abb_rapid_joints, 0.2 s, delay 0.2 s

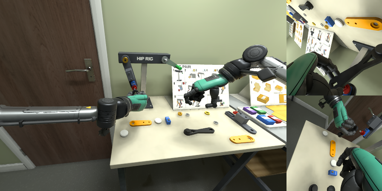R joints 94 72 -57 97 114 -85 -41, 514 -295 176, 1 0 -100, 37 93 0, 30, tips 16 16 107, 16 78 107, 6 43 74, -10 40 66, -21 39 60. L joints 117 31 -105 110 15 -41 -19, 636 -54 171, 100 -3 0, 2 90 43, 24, tips 15 -25 124, 23 -64 125, 5 -65 125, -10 -43 55, -22 -42 51. Torso joints 144. Base. Camera 212 -15 407, 86 -16 -48, -16 -99 4
T_ROB_R: MoveAbsJ [94.1,72.1,-56.8,96.9,114.0,-84.7,-40.8], vmax, fine, tool0;
T_ROB_R: g_MoveTo 29.9;
T_ROB_R: Set_thumb [16.0,16.1,106.9];
T_ROB_R: Set_index [16.2,78.4,107.5];
T_ROB_R: Set_middle [6.4,43.5,74.0];
T_ROB_R: Set_ring [-10.1,40.1,66.0];
T_ROB_R: Set_little [-21.0,39.2,59.7];
T_ROB_L: MoveAbsJ [116.5,30.9,-105.2,110.3,14.9,-40.5,-19.3], vmax, fine, tool0;
T_ROB_L: g_MoveTo 24.3;
T_ROB_L: Set_thumb [14.8,-25.3,124.4];
T_ROB_L: Set_index [23.4,-63.9,125.4];
T_ROB_L: Set_middle [5.1,-65.2,125.0];
T_ROB_L: Set_ring [-10.1,-43.1,55.5];
T_ROB_L: Set_little [-22.0,-42.0,50.6];
Set_torso [144.0];
Set_base [0.0,0.0,0.0];

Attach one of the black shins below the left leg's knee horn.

T_ROB_R: MoveAbsJ [94.1,72.1,-56.8,96.9,114.0,-84.8,-40.8], vmax, fine, tool0;
T_ROB_R: g_MoveTo 30.2;
T_ROB_R: Set_thumb [16.0,16.1,106.8];
T_ROB_R: Set_index [16.2,78.3,107.4];
T_ROB_R: Set_middle [6.4,43.5,74.1];
T_ROB_R: Set_ring [-10.2,40.1,66.0];
T_ROB_R: Set_little [-20.7,39.2,59.8];
T_ROB_L: MoveAbsJ [116.5,30.2,-105.2,108.5,14.9,-40.4,-19.8], vmax, fine, tool0;
T_ROB_L: g_MoveTo 9.4;
T_ROB_L: Set_thumb [17.9,-56.5,112.6];
T_ROB_L: Set_index [21.7,-48.0,120.2];
T_ROB_L: Set_middle [5.3,-50.6,119.0];
T_ROB_L: Set_ring [-10.4,-42.5,55.7];
T_ROB_L: Set_little [-21.6,-42.0,50.5];
